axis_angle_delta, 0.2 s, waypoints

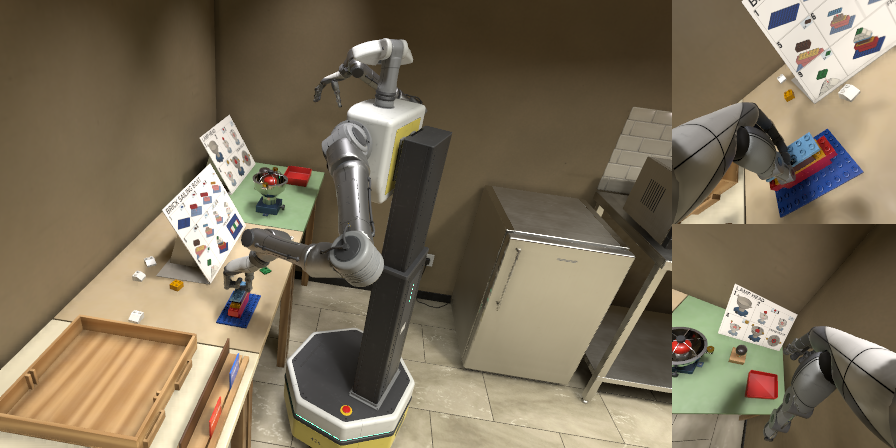R 503 -458 471, 0 0 -100, 100 0 0, 104, tips 9 -10 133, 25 112 135, 7 113 135, -11 113 131. L 248 452 80, 1 0 -100, -93 -37 -1, 0, tips 19 -43 119, 20 -57 120, 7 -46 80, -11 -44 72. Base. Camera -467 1309 951, 38 -79 -48, -87 -48 11

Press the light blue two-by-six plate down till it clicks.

right position: 0.1 0.1 0.0; rotation: -0.93 0.36 0.05 0.1
left position: -0.2 -0.1 -1.3; rotation: -0.21 0.54 0.82 0.8; gripper: 0.1; thumb: 0.0 -0.2 0.1; index: 0.0 0.1 0.1; middle: 0.0 -0.1 -0.2; ring: 0.0 0.0 -0.3
base: 0.0 0.0 0.0
